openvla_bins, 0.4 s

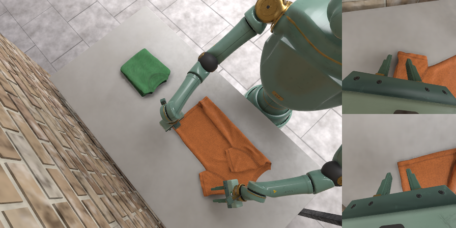R 10 54 1150, 5 30 95, 77 -62 15, 40. L 201 367 1052, -64 31 70, -13 -95 30, 39. Base. Camera 1979, -6 -30 -95

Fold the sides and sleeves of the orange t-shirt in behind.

128 136 154 128 129 129 93 121 134 146 129 130 133 90 128 128 128
